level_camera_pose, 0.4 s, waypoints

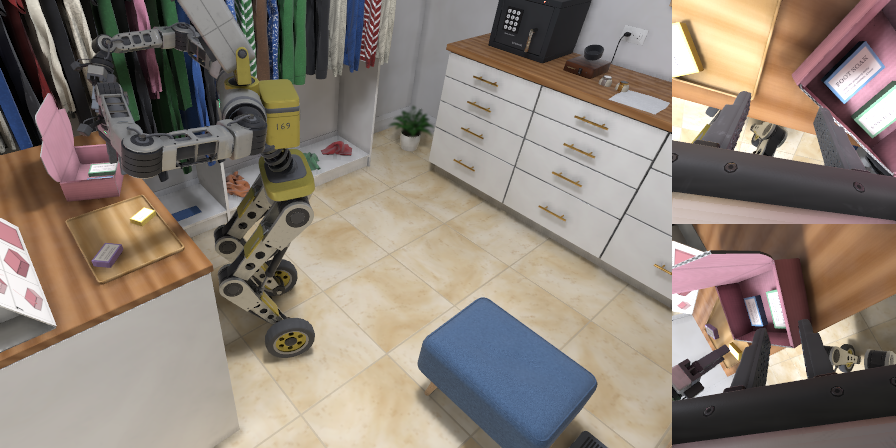R -759 668 1400, -5 75 -66, -18 65 74, 30. L -601 715 1129, -11 99 -7, -70 -3 71, 64. Base. Camera 1676, 3 63 78, 100 -4 0
R310667600495575434482565574030 L350679532489599493430497571064 B500500500

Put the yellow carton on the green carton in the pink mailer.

R310667600495575434482564574030 L372679508501600500407501538064
